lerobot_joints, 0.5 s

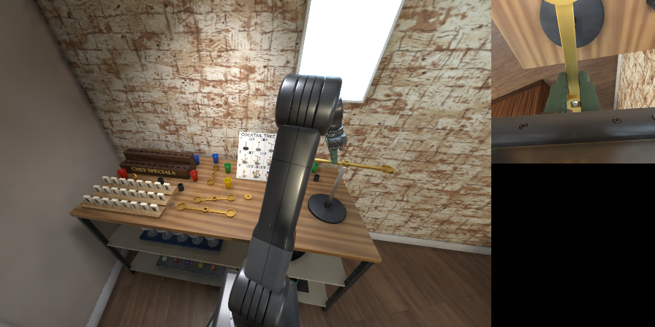R joints 16 33 68 -18 77 84, 554 -279 1088, -4 -31 -95, 99 -10 -1, 14. Torso joints 429. Base. Head 9 36. Camera -81 12 1487, 80 12 -58, 15 -99 0
{"j1.pos": 16.2, "j2.pos": 32.8, "j3.pos": 68.0, "j4.pos": -18.3, "j5.pos": 76.8, "j6.pos": 83.5, "grip.pos": 12, "t1.pos": 429.2, "forward.pos": 0.0, "left.pos": 0.0, "turn_left.pos": 0.0, "pan.pos": 8.5, "tilt.pos": 35.5}

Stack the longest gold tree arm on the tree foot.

{"j1.pos": 16.1, "j2.pos": 35.0, "j3.pos": 73.3, "j4.pos": -19.2, "j5.pos": 69.8, "j6.pos": 86.1, "grip.pos": 0, "t1.pos": 429.1, "forward.pos": 0.0, "left.pos": 0.0, "turn_left.pos": 0.0, "pan.pos": 8.5, "tilt.pos": 35.5}
